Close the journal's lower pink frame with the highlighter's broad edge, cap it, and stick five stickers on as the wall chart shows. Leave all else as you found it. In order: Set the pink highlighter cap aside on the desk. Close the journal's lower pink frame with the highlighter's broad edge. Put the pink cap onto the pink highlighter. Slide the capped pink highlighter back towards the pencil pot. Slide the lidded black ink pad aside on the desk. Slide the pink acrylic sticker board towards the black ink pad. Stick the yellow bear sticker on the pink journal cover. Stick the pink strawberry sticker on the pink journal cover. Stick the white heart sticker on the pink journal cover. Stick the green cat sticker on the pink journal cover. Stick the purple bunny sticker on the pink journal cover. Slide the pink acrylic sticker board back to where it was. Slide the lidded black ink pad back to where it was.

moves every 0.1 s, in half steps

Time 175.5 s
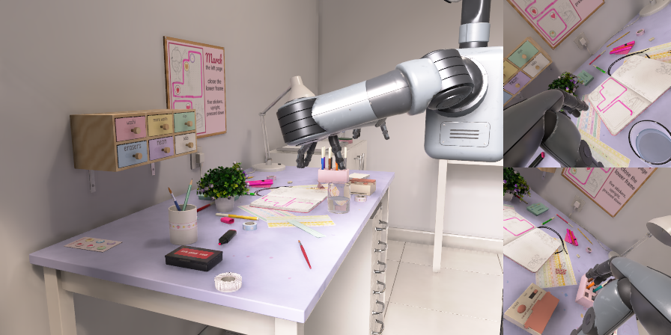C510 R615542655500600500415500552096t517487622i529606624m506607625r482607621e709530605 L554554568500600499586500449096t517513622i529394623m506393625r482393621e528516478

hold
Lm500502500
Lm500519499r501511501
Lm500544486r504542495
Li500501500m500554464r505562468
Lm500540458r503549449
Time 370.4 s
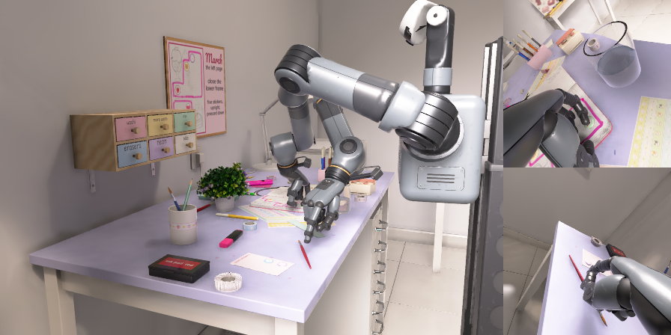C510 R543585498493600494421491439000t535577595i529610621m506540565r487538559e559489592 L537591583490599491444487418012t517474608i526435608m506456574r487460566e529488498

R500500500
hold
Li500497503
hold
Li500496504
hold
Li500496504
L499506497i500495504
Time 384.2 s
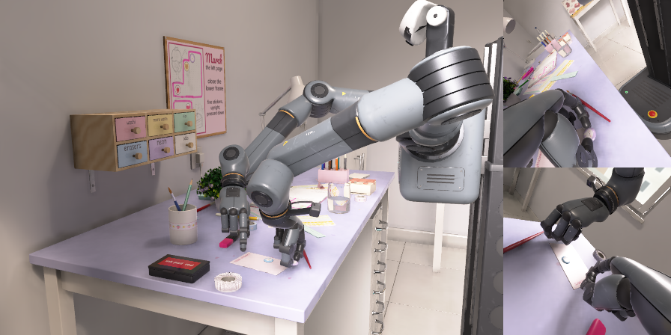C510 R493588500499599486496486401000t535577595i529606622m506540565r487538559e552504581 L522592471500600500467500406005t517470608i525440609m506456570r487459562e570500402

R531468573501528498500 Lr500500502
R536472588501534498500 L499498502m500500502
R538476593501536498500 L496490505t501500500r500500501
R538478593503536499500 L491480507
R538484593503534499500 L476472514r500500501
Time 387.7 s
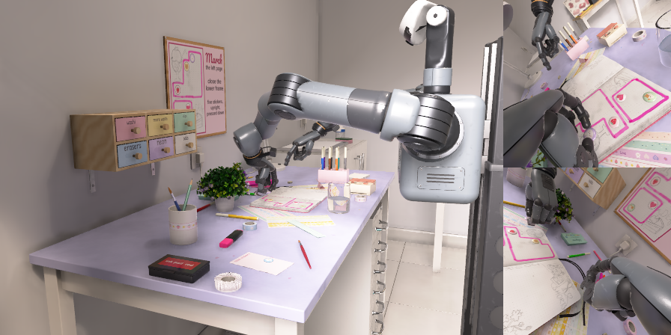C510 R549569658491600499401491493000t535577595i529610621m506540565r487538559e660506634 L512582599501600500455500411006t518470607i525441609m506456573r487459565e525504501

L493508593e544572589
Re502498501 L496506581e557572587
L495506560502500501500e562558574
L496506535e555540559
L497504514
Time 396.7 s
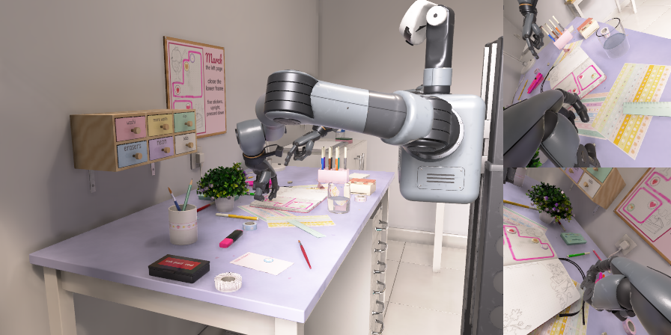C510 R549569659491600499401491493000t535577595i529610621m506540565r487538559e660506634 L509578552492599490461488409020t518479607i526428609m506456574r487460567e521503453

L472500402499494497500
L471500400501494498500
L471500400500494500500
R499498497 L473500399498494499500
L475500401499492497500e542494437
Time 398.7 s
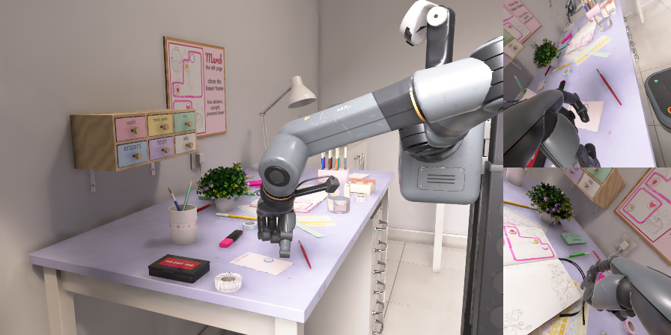C510 R549569658491600499401491493000t535577595i529610621m506540565r487538559e660506634 L516579453500600496515496401020t518479607i526428609m506456574r487460567e591495401

hold
hold
hold
R498500499
hold
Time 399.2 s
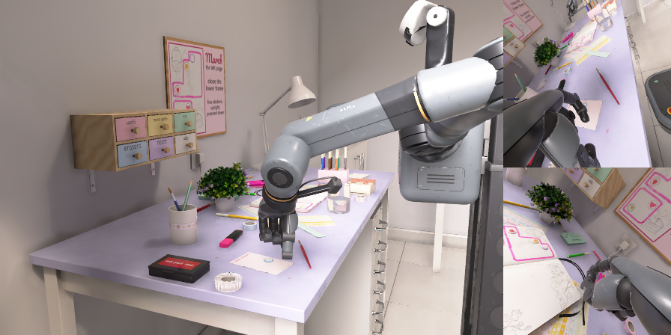C510 R549569658491600499401491493000t535577595i529610621m506540565r487538559e660506634 L516579453501600496516496401020t518479607i526428609m506456574r487460567e591495401

hold
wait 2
Lt503498502i500497502m500500502
Lt524485504i502480507m500501515r500500507
Lt544465497i504453503m500471545r500491532
Lt545447482i506444491m500419542r497451551
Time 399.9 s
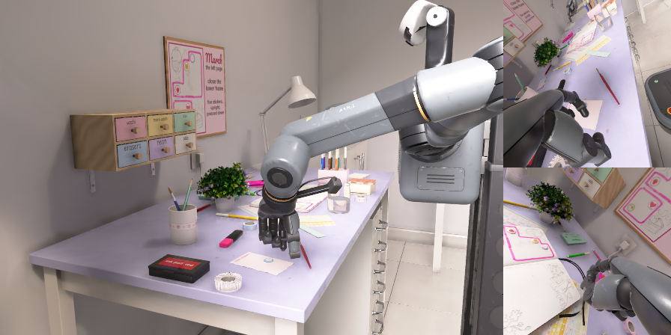C510 R549569658491600500401491493000t535577595i529610621m506540565r487538559e660506634 L516579453501600496516496401019t544465612i528404617m506454597r487460579e591495401

Lt522440468i505454481m500400511r492408529
Lt497452469i502479487m500428484r492412498
Li501492493
Lt495493496i500499499m500494495r499486490
Lt495502506i499507506m500525514r501506504
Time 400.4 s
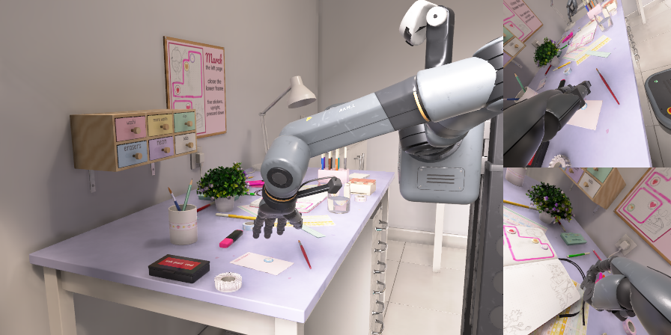C510 R549569658491600500401491493000t535577595i529610621m506540565r487538559e660506634 L516579453501600496516496401027t563400576i533360599m506353607r479362603e591495401

Lt491510513i498514512m500579512r505552518
Lt482516515i497524517m500600472r508592492
Lt477518512m500572445r507584452
Lt484512506m500526453r503544445
Lt491505501i499506503
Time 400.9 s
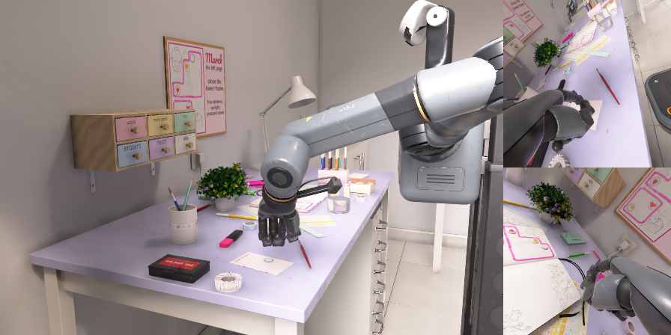C510 R549569658491600500401491493000t535577595i529610621m506540565r487538559e660506634 L516579453501600496516496401000t539420594i530385618m506461574r487463572e591495401

Lt497503501i499505503m500500493
Lt498502501m500499494r500499494
R502500501 L499506502t499501500
L499514502
L500526504
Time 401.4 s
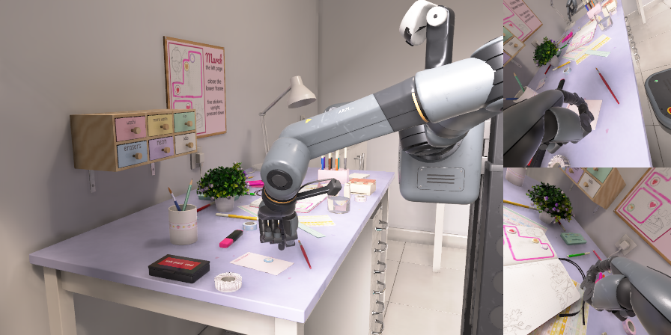C510 R549569658491600500401491493000t535577595i529610621m506540565r487538559e660506634 L516581453501600496516496401000t536423594i530390621m506460564r487462560e590495401

L502540507
L502544507
L500538506499498502500
R498500499 L501530503
L502518501
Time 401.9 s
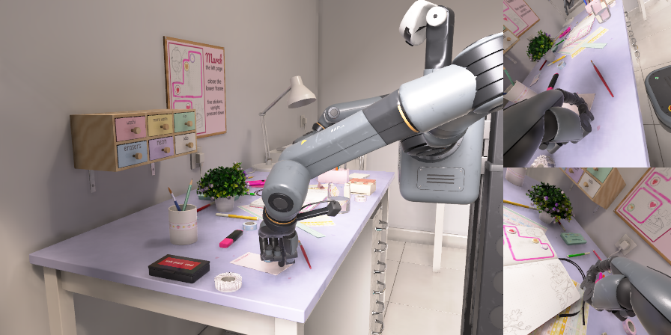C510 R549569658491600500401491493000t535577595i529610621m506540565r487538559e660506634 L516591454501600496517496402000t536423594i530390621m506460564r487462560e585495401

L500510500
R502500501 Li500501500
hold
Li500503501
hold
Li500504502
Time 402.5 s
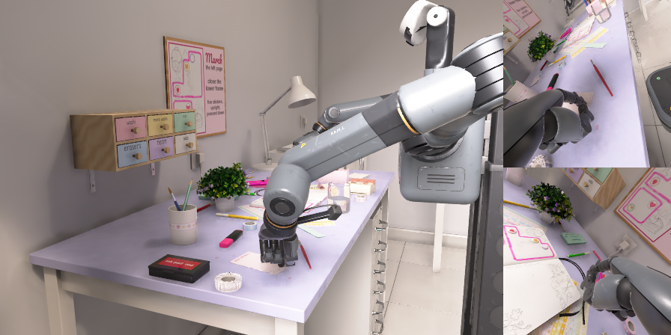C510 R549569658491600499401491493000t535577595i529610621m506540565r487538559e660506634 L516591455500600498517498402000t536423594i530388619m506460564r487462560e584496401

L494504498498498499500
L488506498496494499500i499505502
L478506496496490499500
L468506495496486500500i499506502
R496500499 L460506498496484500500
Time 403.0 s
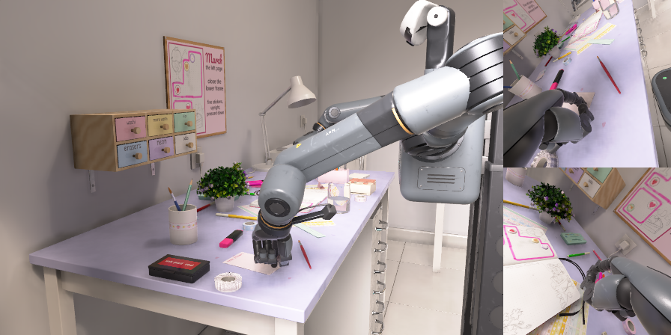C510 R549569659491600499401491493000t535577595i529610621m506540565r487538559e660506634 L512591454501600498524498403000t536423594i530388620m506460564r487462560e582496401

L458506504496484499500i499506502
L453506511496486500500
L451506518496488500500i499506502
L451508523496488500500
L451508523496490500500
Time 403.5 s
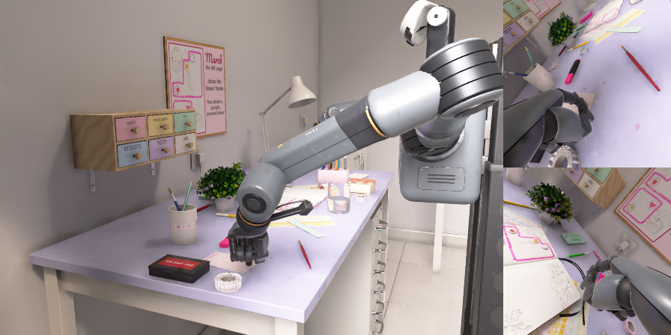C510 R549569658491600500401491493000t535577595i529610621m506540565r487538559e660506634 L500591458501600498535498406000t536423594i529391621m506460564r487462560e573498402

L451508523496490499500
L454508520496490499500
L465508513496492500500
R500500500 L478508509496494500500i500503501
L489508502
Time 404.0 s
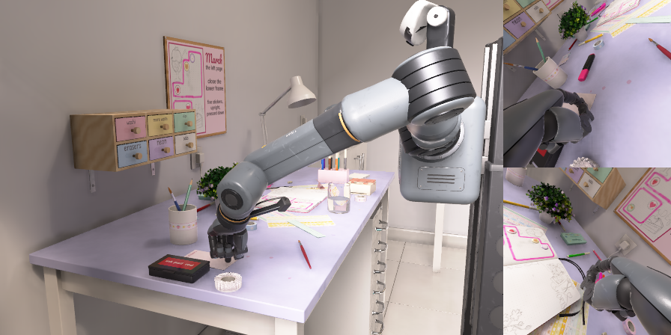C510 R549569658491600500401491493000t535577595i529610621m506540565r487538559e660506634 L490591463501600498541498409000t536423594i529392621m506460564r487462560e565500404

hold
Li500502501
hold
R496500499 Li500502501
L491508501i500501501
L483508506496498499500
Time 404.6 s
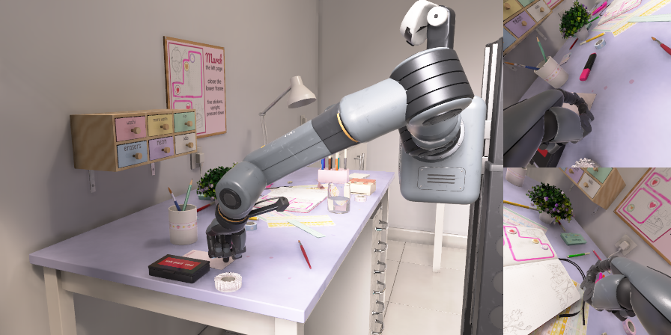C510 R549569658491600500401491493000t535577595i529610621m506540565r487538559e660506634 L489591464500600498541498409000t536423594i529391621m506460564r487462560e564500404

R499500502 L467508514
L457508518496496499500i500501500
L449508522
L447508523496496499500e451510524
L445506522496496499500i500502501e452508527
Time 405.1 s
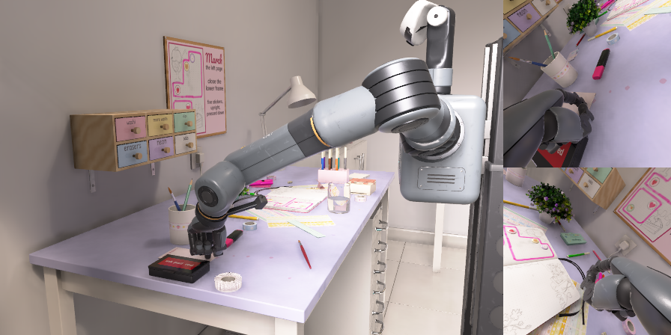C510 R549568659491600500401491493000t535577595i529610621m506540565r487538559e660506634 L477591469501600498543498410000t536423594i530389620m506460564r487462560e554503408

R498502499 L444506524496496499500e453508530
L447506523496496499500i500503501e455510530
L447506523496496499500e459512530
L445508522496494500500
L445508522497494501500
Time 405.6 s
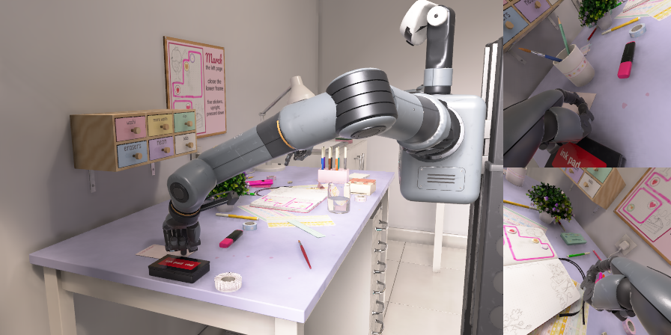C510 R549569658491600500401491493000t535577595i529610621m506540565r487538559e660506634 L463591475501600498547498412000t536423594i530390620m506460564r487462560e542506416

L447508523498494499500
L445508522498494499500
L445508522498492499500
L447508523497492501500
L447510521499494502500
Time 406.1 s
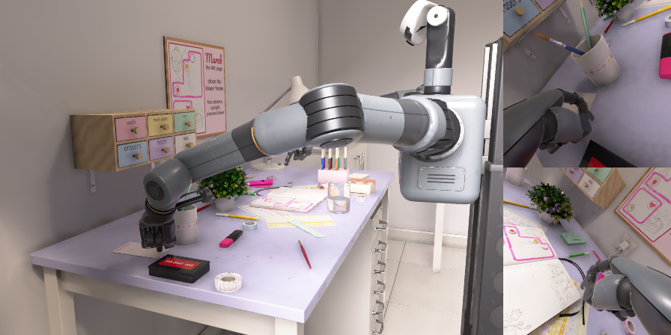C510 R549569658491600500401491493000t535577595i529610621m506540565r487538559e660506634 L448591482500600500552499414000t536423594i530390621m506460564r487462560e533511425

L448510519499494502500i500502501
L448510519500494500500e473514545
L448510519501494503500
L448512519501494503500
L449512517501494503500
